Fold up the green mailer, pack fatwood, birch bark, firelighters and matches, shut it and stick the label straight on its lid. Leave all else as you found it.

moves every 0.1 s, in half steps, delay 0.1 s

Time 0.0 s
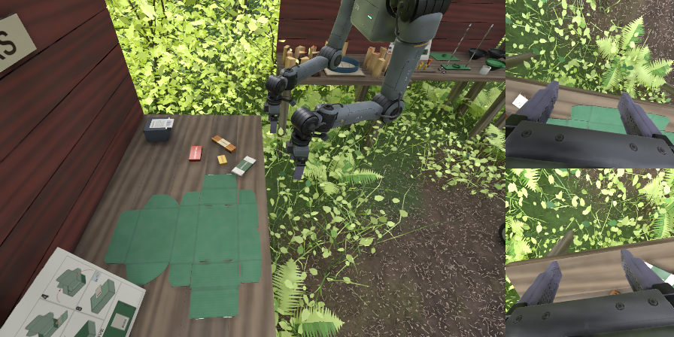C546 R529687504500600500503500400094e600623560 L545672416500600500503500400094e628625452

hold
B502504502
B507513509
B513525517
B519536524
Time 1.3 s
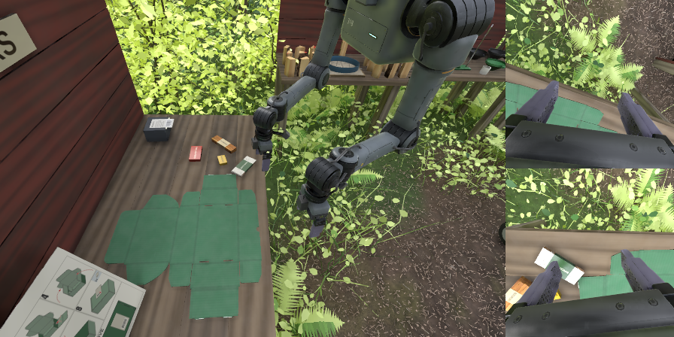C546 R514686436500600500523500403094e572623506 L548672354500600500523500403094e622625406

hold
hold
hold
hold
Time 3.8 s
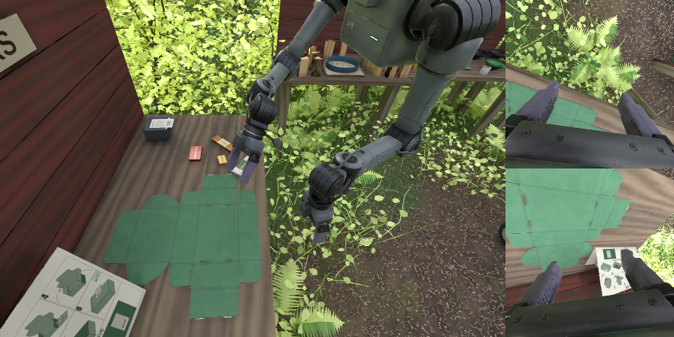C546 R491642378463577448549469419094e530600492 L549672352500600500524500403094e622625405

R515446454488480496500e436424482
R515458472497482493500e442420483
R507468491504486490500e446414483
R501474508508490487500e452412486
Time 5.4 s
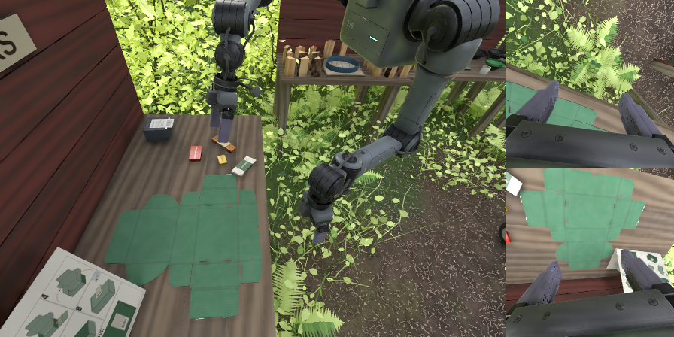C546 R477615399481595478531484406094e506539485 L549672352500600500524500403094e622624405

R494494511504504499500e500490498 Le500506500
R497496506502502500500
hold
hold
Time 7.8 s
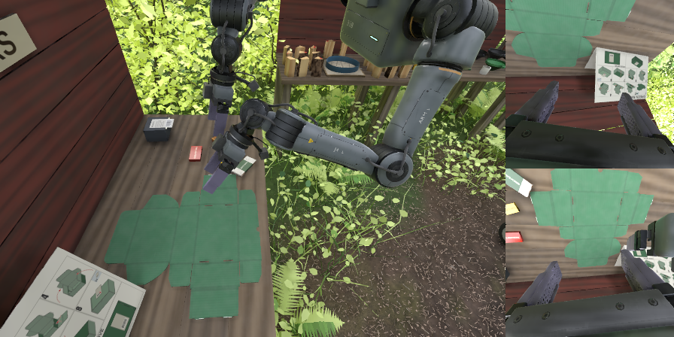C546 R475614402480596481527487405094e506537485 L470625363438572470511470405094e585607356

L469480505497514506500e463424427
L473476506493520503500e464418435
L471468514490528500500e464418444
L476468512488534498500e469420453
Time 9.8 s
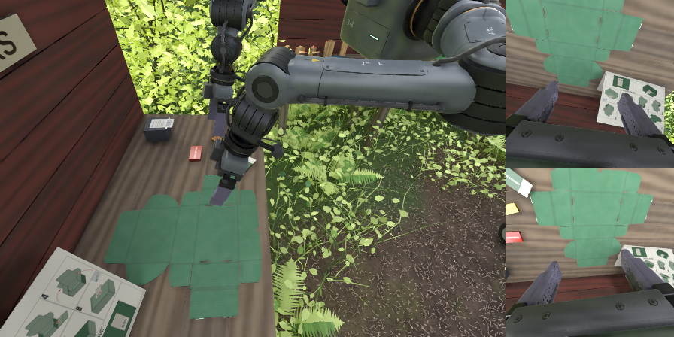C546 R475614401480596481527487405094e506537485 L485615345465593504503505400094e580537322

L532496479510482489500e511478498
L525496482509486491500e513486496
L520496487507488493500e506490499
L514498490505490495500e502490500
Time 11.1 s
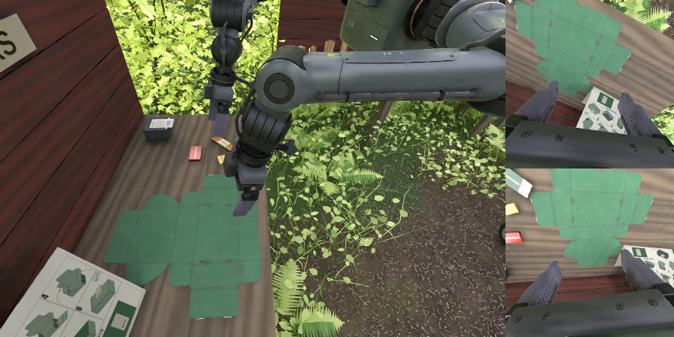C546 R475615401480596481527487405094e506538485 L493615339473596507521513403094e583534322

R500526500e500528500 L500526500e502526500
R500532500e500532500 L500532500e500534500
R502540500e500538500 L500540500e500538500
R500546500e500542500 L500546500e500540500
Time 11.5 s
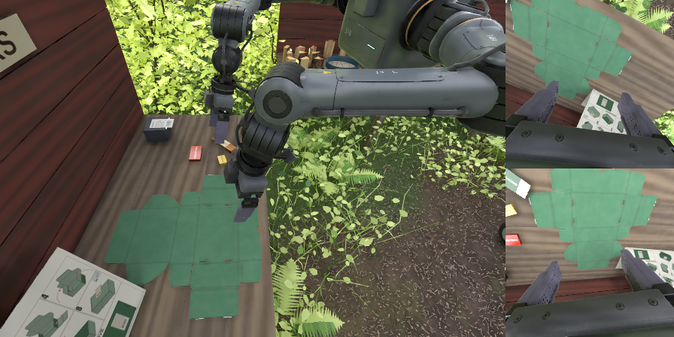C546 R475622401480596481527487405094e506546485 L493622339473596507521513403094e583541322

R500554500e500550500 L500552500e500546500
R500548500e500548500 L500548500e500546500
R500544500e500544500 L500544500e502546500
R500544500e500544500 L500544500e502544498
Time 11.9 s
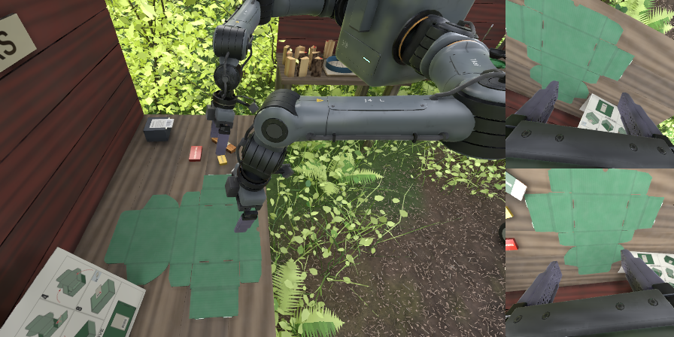C546 R475633401480596481527487405094e506556485 L493633339473596507521513403094e583551322

R500536500e500538500 L500538500e502538500
R500538500e500538500 L500538500e500538500
R500540500e500540500 L498538500e500540500
R500542500e500542500 L500542500e500542500
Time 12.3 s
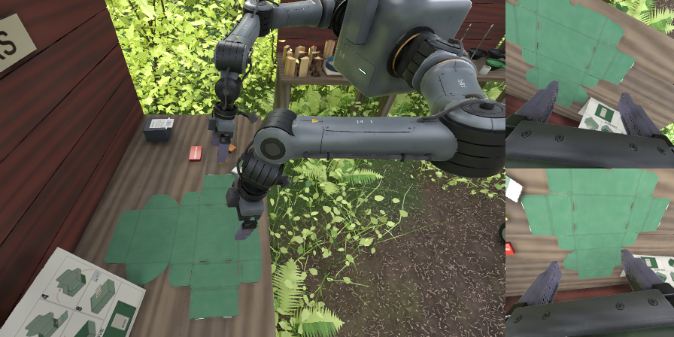C546 R475642401480596481527487405094e506565485 L493642339473596507521513403094e582560322

R500542500e500542500 L500544500e502544500
R500544500e500544500 L500544500e502544500
R500544500e500546500 L500544500e502544500
R500544500e500546500 L500544500e500544500
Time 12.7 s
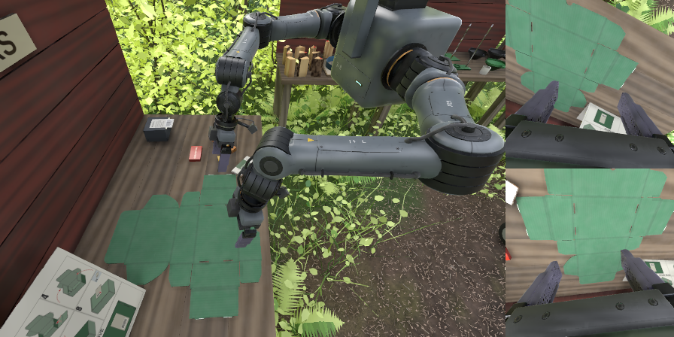C546 R475652401480596481527487405094e506575485 L493652339473596507521513403094e582570322

R500542500e500542500 L500542500e502544500
R500542500e500542500 L500542500e502544500
R500546500e500546500 L500546500e500544500
R500546500e500546500 L500546500e500544500
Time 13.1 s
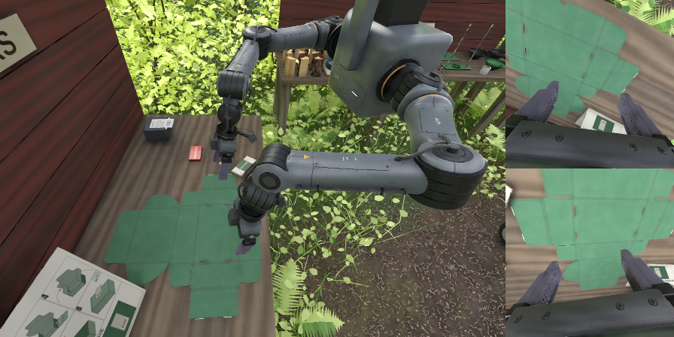C546 R475662401480596481527487405094e506585485 L493662339474596507521513403094e583580322

R500544500e500544500 L500542500e500544500
R500540500e500542500 L500540500e502544500
R500542500e500544500 L500544500e502544500
R500544500e500544500 L500546500e500544500
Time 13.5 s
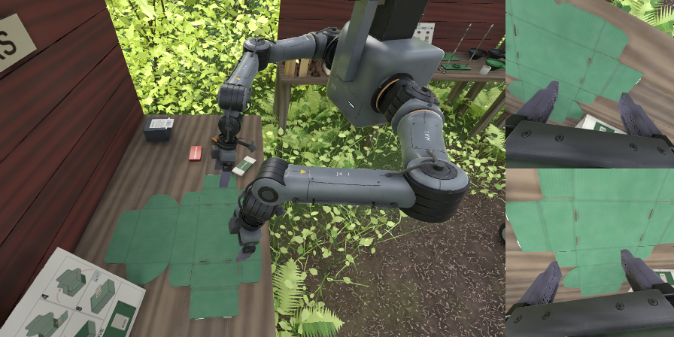C546 R475672401480596481527487405094e506595485 L493672339473596507521513403094e583590322

R500544500e500544500 L500544500e500544500
R500544500e500544500 L500542500e500544500
R500544500e500542500 L500542500e502544500
R500544500e500544500 L500544500e500544500
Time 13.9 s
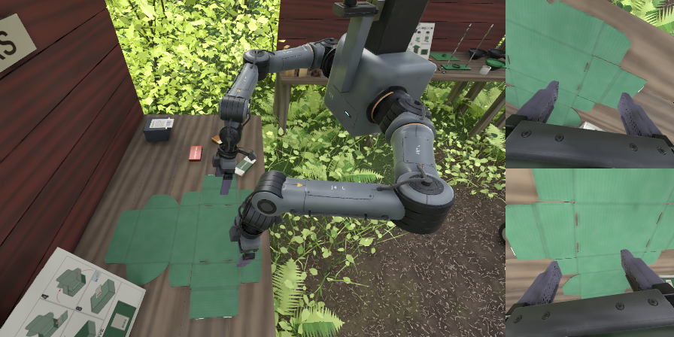C546 R475682401480596481527487405094e506605485 L493682339473596507521513403094e583600322

R500542500e500544500 L500544500e500544500
R500536500e500540500 L500536500e502540500
R500528500e500534502 L500528500e502536500
R500522500e500524502 L500522500e500526500
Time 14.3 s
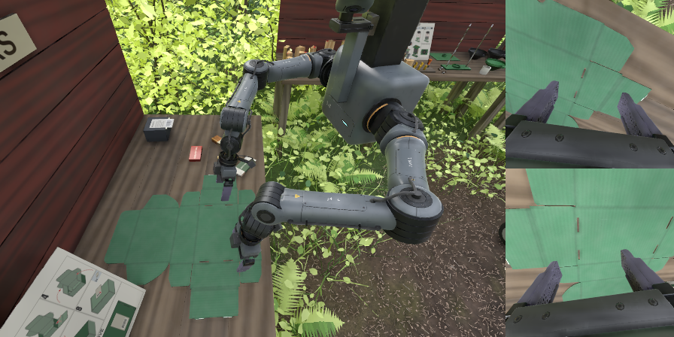C546 R475690401480596481527487405094e506614485 L493690339473596507521513403094e583609322

R500514500e500514500 L500514500e502514498
hold
hold
R500502500
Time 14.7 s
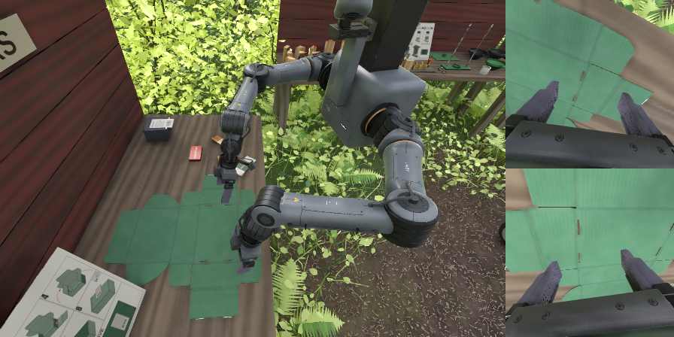C546 R475692401480596481527487405094e506615485 L493692339473596507521513403094e583611321

hold
hold
R500514500500500500460 L500514500500500500460
R498526500500500500460 L500526500500500500460
R500532500500500500460 L500532500500500500460
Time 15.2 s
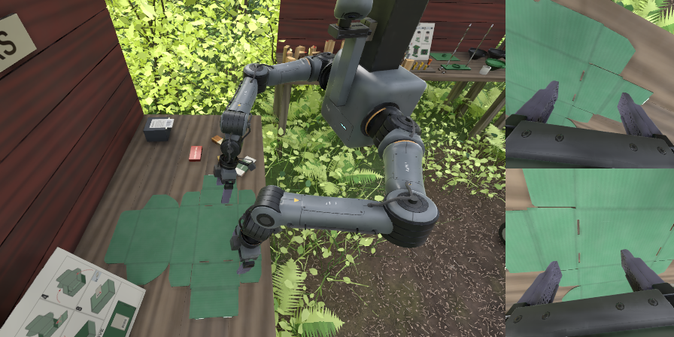C546 R475694401480596481527487405094e506617485 L493694339474596507521513403094e582612322

R500530498 L498530500
R498530498 L498530498
R498530500 L498530498500500500460
R500532500 L500532500500500500460
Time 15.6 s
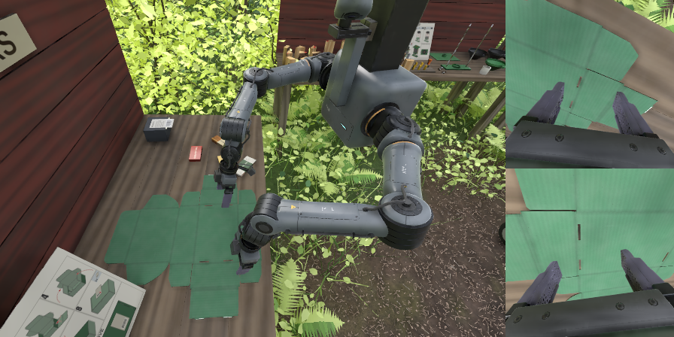C546 R475701401480596481527487405094e507621484 L493700339474596507521513403063e581615322

R500534498 L500536500500500500460
R500544500500498498460 L498544500500500502460
R498550500500498500460 L500550500
R502544500500500500460 L502542500
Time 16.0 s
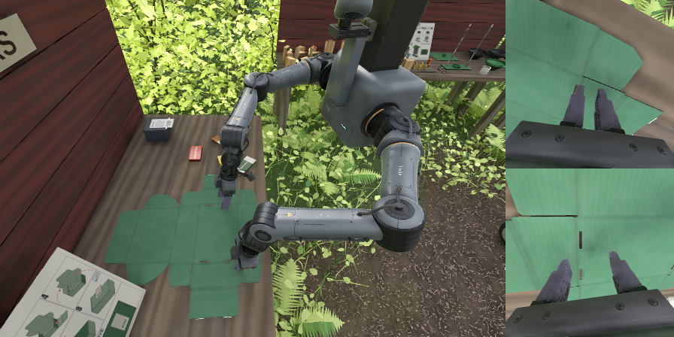C546 R475709401481596481528487405054e507627483 L492709339473596507521513403005e580619322

R504530503500500500460 L504530501
R502518500498500500460 L502516498
R506516491496500499461
R511514483
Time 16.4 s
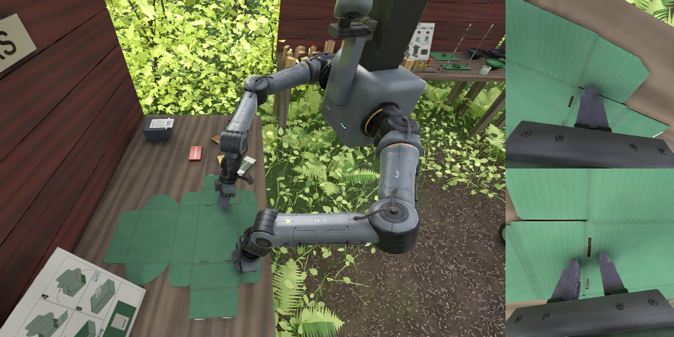C546 R474713404480596483527489404019e508628483 L493714339473596507521513403000e580620322

hold
hold
hold
hold
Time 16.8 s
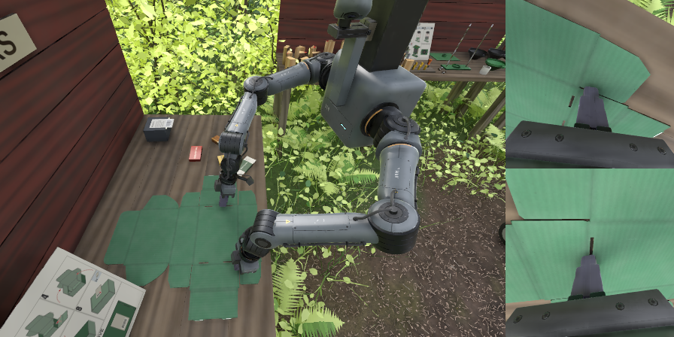C546 R474714403479596482528488405000e508628483 L493714338473596507521513403000e580620322

hold
R507510497 L504510513e496496501
R501510506e492498513 L506510523
R495510519 L510510540
R491510533 L516512555504502499500
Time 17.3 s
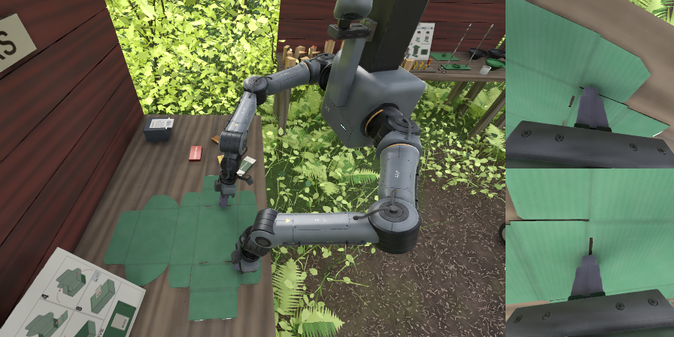C546 R474714403480596481528487405000e506627486 L493713339472596506521512403000e580620322

R490510547 L522512564
R495510554 L532512568
R504512551 L542512565
R511512542 L549512558
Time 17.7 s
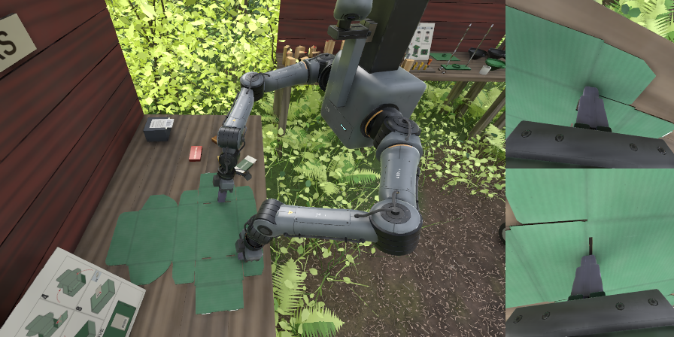C546 R472713411480596480528486405000e503628495 L497713351472596507521513403000e582620322

R518510529 L552512543
R517510519 L550512532e519498493
R513510506 L540512518
R507510497 L531512509
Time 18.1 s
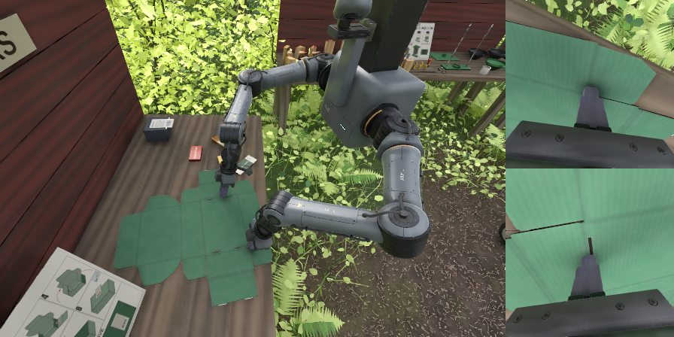C546 R474714415480596480528486405000e502627498 L505713358472596507521513403000e586620320

L524510504
R505510497
hold
hold
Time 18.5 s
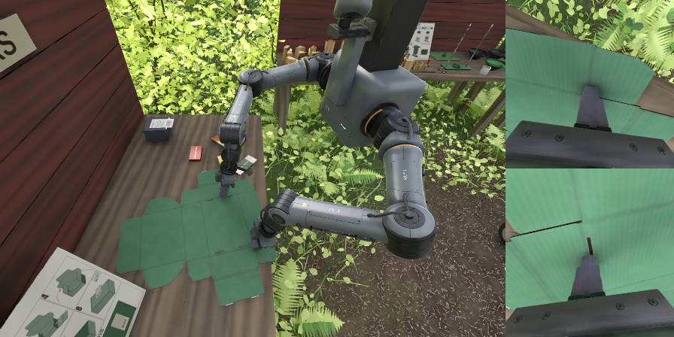C546 R474714414480596481528487405000e502627497 L507714359472596508520514403000e587620320

R501480496498492500500 L509476507499506496500
R497452493498484502500 L507448517497516495500
R490448488495472505500 L503448531494530497500
R484464485493462507500 L505470543493542495500
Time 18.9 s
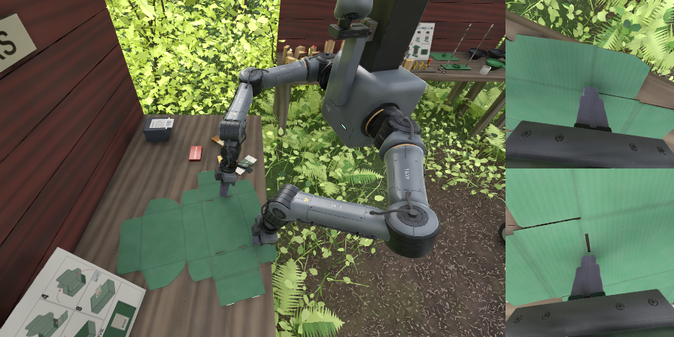C546 R473707413481596478536486408000e501623499 L509707361474596508512512401000e586617320

R484478483493456509500e496476515 L514486555493550495500
R487486480493452509500e497478506 L517492557491554494500e463482516
R489488478493450509500e497490506 L520494554489556492500e459478518
R487488480493448509500 L516492553491556494500
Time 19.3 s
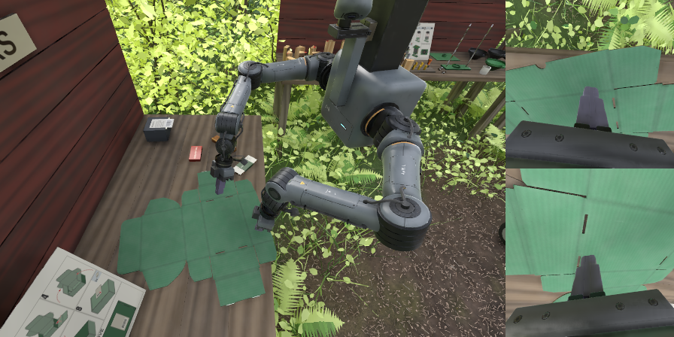C546 R470703409485593467567485427000e501620501 L512703373482598510474505404000e578613323

R485488481493448509500 L516494555491554494500
R487490480493448509500 L516494555491554494500
R489490478493448509500 L518494553491554494500
R489488480493448509500 L518494553491554494500
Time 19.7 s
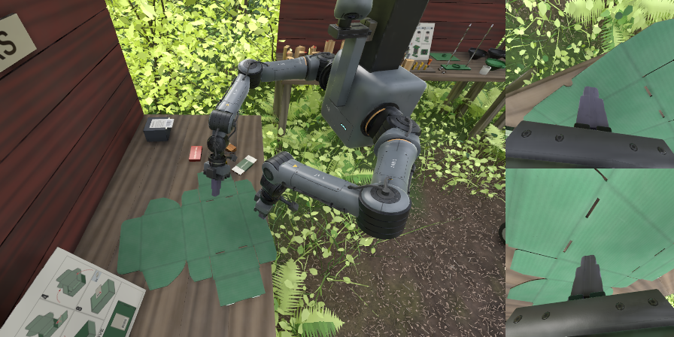C546 R467700405494590457591487460000e501618500 L515702385490599509436501423000e568611329

R489490482493448509500 L516492553489556494500e447476540
R489490480493448509500 L516492555489556494500e444472548
R489490482493448509500 L516494553491554494500e447460554
R491490482493452507500 L515494547493550495500e456462550
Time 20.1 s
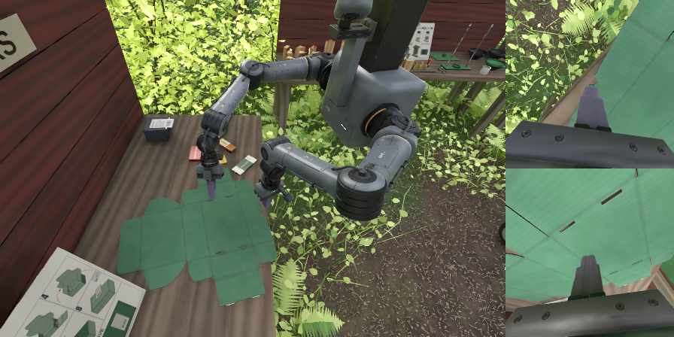C546 R465697400507588452600492500000e503616492 L519700397497600503410499457000e557604339

R496496489495472505500 L510496528495530495500
L502498511498510498500
R500502502500500500500 L500500502
R500500500
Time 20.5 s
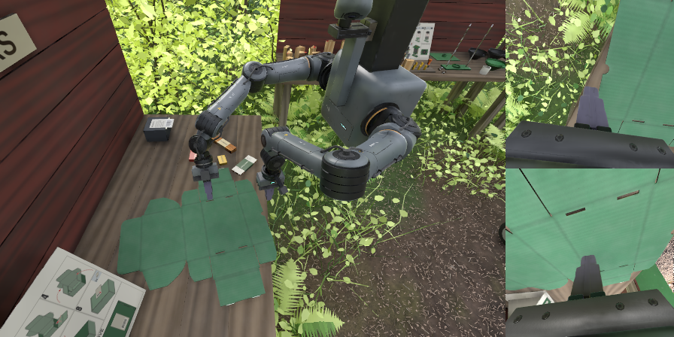C546 R464697399513587452598496518000e504616489 L521699403500600500403500476000e553601343

hold
R500506498 L500502500
R498538498500498500500 L498514502500498500500
R497568495 L496526501
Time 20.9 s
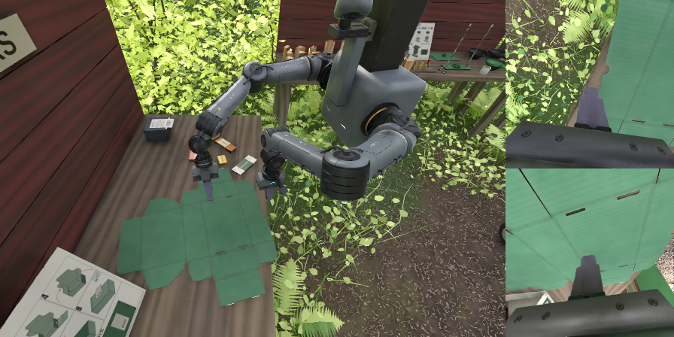C546 R464698398513586452598496518000e505619487 L521700402500600500403500475000e553602343

R499570496500498500500 L498532500500498500500
R500554498 L498532500
R500538502 L496532499
R501528504 L496532499
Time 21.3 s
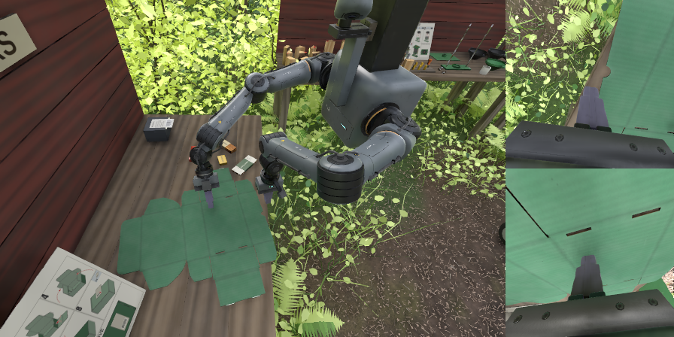C546 R464712398514587452598495520000e508627483 L520707402500600500403500474000e551607344

R503522505 L498532500
R505528505 L498530500
R505530507 L500518500
hold
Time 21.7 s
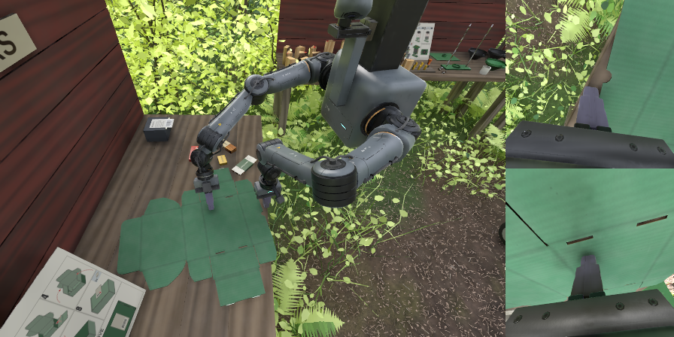C546 R463713398514586451598496520000e507627484 L519713402500600500403500474000e550611345

hold
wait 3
L504500503
L506500503
hold
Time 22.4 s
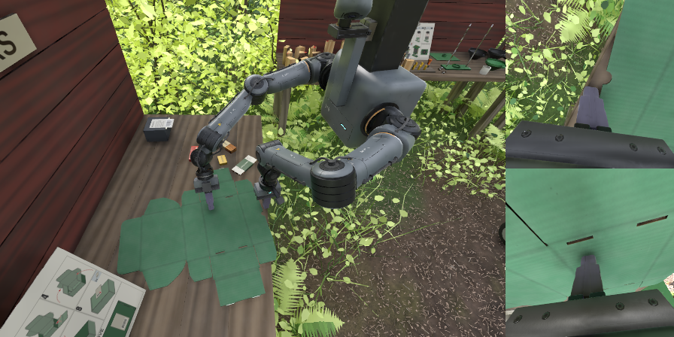C546 R463713398514586451598495520000e507628484 L519713402500600500403500474000e550611345

hold
hold
R511530506 L500508500
R517530505 L496516499
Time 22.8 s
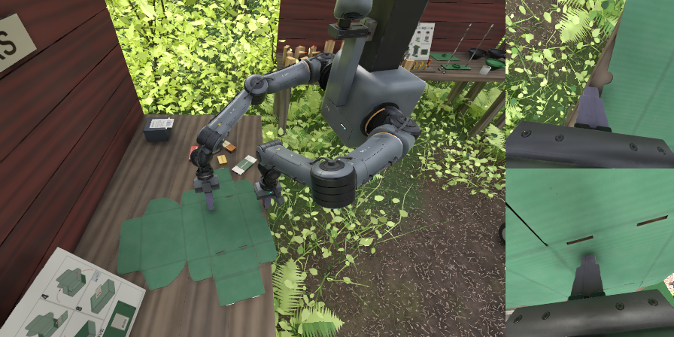C546 R463713398514586451598496520000e507627485 L519714402500600500403500474000e550611345

L490510498e495498505
L490500496
L492488497
L490472496
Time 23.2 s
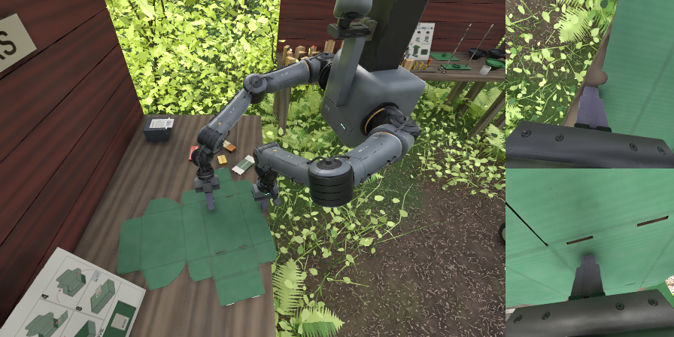C546 R463713398512586450598497519000e506627486 L517714402501600500403501474000e549610345

L485460496
R519530505 L481456495499498506500
L475456494498498514500
L469458493495500521500
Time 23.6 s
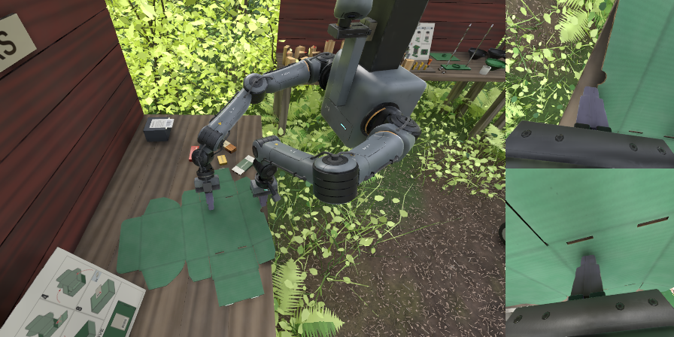C546 R463713398512586450598498519000e506627486 L514706401499600500404499474000e551606344

L463464492491500531500
L457474491490500537500
L447488488490500539500e504490499
L439502486490500539500e497498504
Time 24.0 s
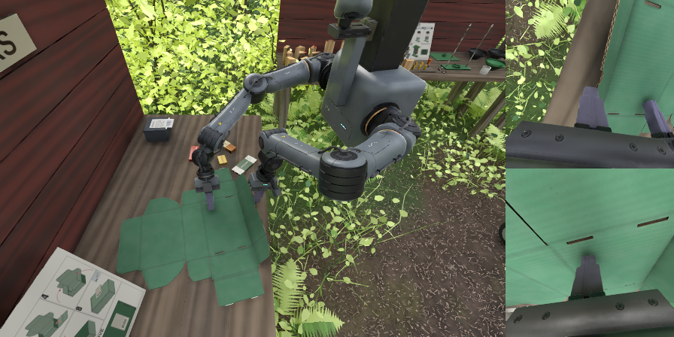C546 R463713398512586450598498519000e506627486 L506699398475596493407474475000e553601344

L438516484490500537500
L440518484490500535500
L444526483491498531500
L452530486494498525500
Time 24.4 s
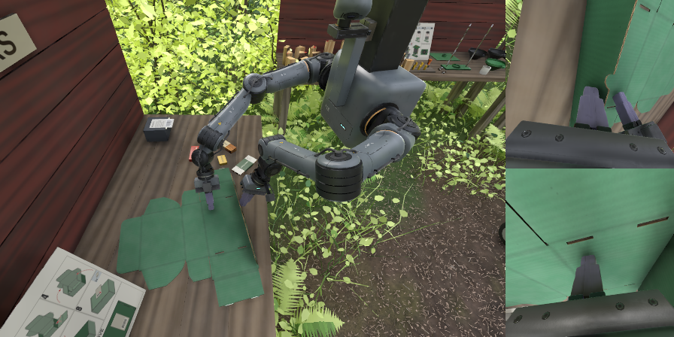C546 R463713398512586450598497519000e506627486 L491702395451586487417449477000e551606345

L471526491496500515500
L490514496
L512488502504500490500
L531464507507500479500e508462499
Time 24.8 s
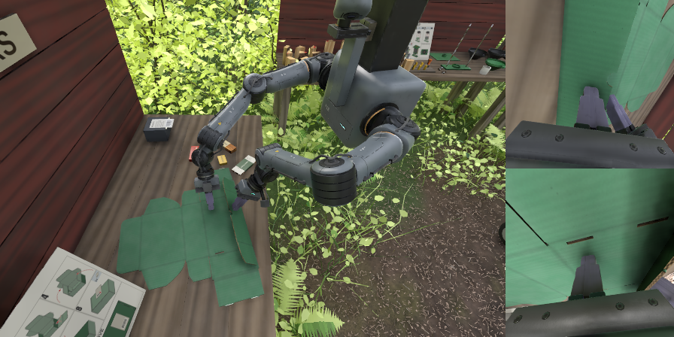C546 R463713398512586450598497519000e506627486 L488704394447584486419446478000e551608344

L543448511509500471500
L546446513509500467500
L535466510505500479500
L517488505501500492500
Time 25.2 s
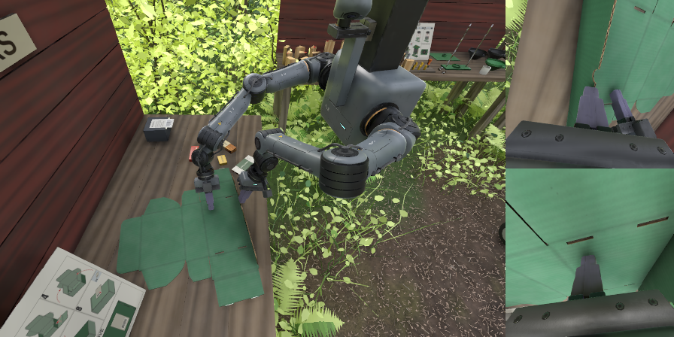C546 R463713398512586451598497519000e506627486 L495694396464593491410463476000e553599344

L510500504
hold
hold
hold
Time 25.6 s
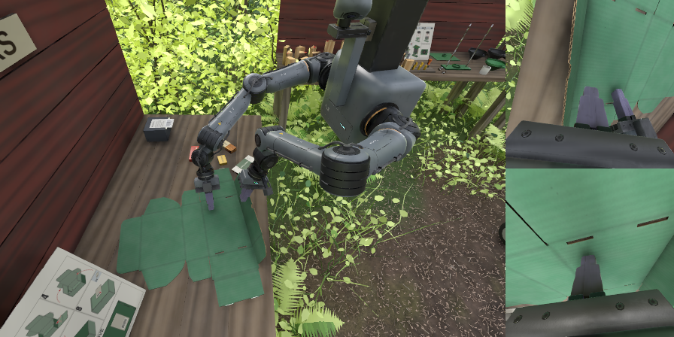C546 R463713398512586450598497519000e506627486 L495693396465593491410464476000e553599344

L508504503
L510506504
hold
hold
